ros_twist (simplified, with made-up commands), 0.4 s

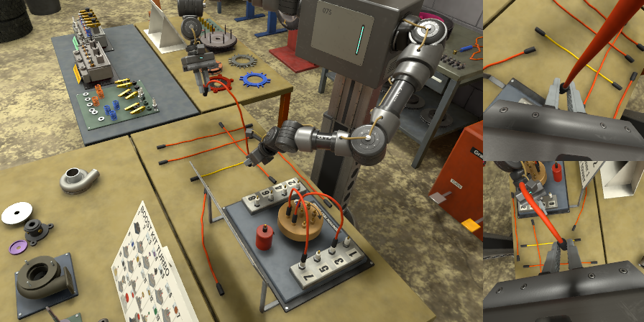R 503 -288 1193, 18 48 -86, 97 -22 8, 15. L 470 -88 950, 5 -58 -81, -100 -9 1, 15. Base. Camera 1221 587 1876, -53 -51 -68, -70 71 2

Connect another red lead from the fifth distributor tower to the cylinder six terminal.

right_twist: {linear: {x: -0.003, y: 0.053, z: -0.032}, angular: {x: 0.02, y: -0.01, z: -0.12}}
right_gripper: {position: 0.000}
left_twist: {linear: {x: -0.003, y: 0.052, z: 0.007}, angular: {x: 0.03, y: -0.01, z: 0.19}}
left_gripper: {position: 0.000}
cmd_vel: {linear: {x: 0.000, y: 0.000}, angular: {z: 0.000}}
